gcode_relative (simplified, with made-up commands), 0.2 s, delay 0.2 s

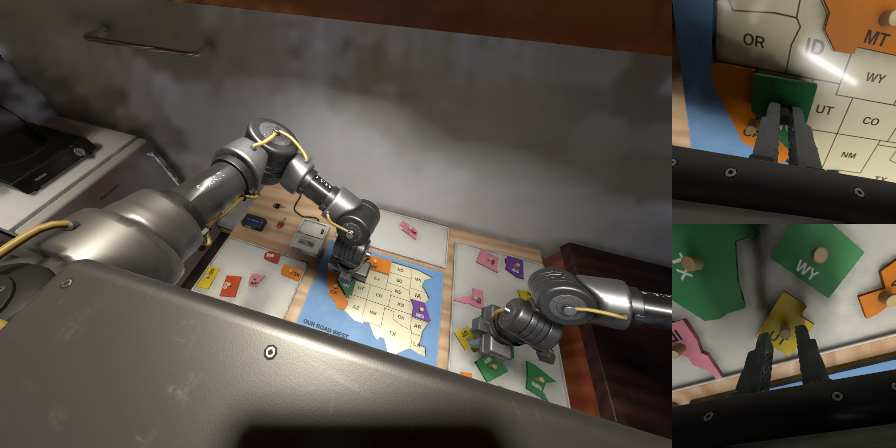R 299 -323 47, 0 -1 -100, -99 13 0, 24. L 366 51 48, -1 0 -100, -10 -100 0, 10. Base. Camera 118 19 727, 53 15 -83, 27 -96 0

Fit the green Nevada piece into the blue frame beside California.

T1 G91 G1 X-0.1 Y0.4 Z-5.4
T2 G91 G1 X-1.2 Y0.5 Z-5.5 A0.0 B0.0 C0.0 S0.1
